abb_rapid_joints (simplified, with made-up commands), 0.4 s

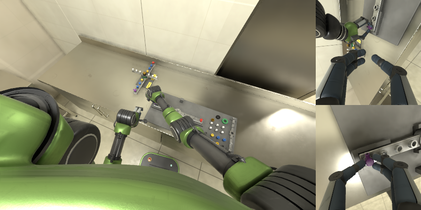R joints -40 36 41 10 -48 141, 568 159 71, 9 -25 -97, -34 -92 20, 15, tips 0 -15 143, 12 18 147, -12 16 146. L joints 0 -30 136 0 -96 0, 394 221 212, 77 0 -64, -64 0 -77, 13, tips 0 16 145, 12 -14 146, -12 -14 146. Torso joints 824. Base. Camera 95 18 941, 46 12 -88, 24 -97 0
T_ROB_R: MoveAbsJ [-39.8,36.2,40.6,9.6,-48.4,141.4], v10, fine, tool0;
T_ROB_R: g_MoveTo 14.6;
T_ROB_R: Set_thumb [0.0,-14.6,142.9];
T_ROB_R: Set_index [11.5,18.1,146.6];
T_ROB_R: Set_middle [-11.5,16.1,145.7];
T_ROB_L: MoveAbsJ [-0.3,-29.7,135.9,0.0,-96.2,0.3], v10, fine, tool0;
T_ROB_L: g_MoveTo 13.1;
T_ROB_L: Set_thumb [0.0,15.8,145.1];
T_ROB_L: Set_index [11.5,-14.4,146.5];
T_ROB_L: Set_middle [-11.5,-14.4,146.5];
Set_torso [823.9];
Set_base [0.0,0.0,0.0];

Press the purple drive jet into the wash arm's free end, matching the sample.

T_ROB_R: MoveAbsJ [-39.8,36.2,40.7,9.6,-48.5,141.4], v10, fine, tool0;
T_ROB_R: g_MoveTo 9.5;
T_ROB_R: Set_thumb [0.0,-10.1,141.0];
T_ROB_R: Set_index [11.5,17.6,146.3];
T_ROB_R: Set_middle [-11.5,15.5,145.5];
T_ROB_L: MoveAbsJ [-0.3,-29.7,135.8,0.0,-96.1,0.3], v10, fine, tool0;
T_ROB_L: g_MoveTo 13.4;
T_ROB_L: Set_thumb [0.0,16.1,145.1];
T_ROB_L: Set_index [11.5,-14.8,146.6];
T_ROB_L: Set_middle [-11.5,-14.8,146.6];
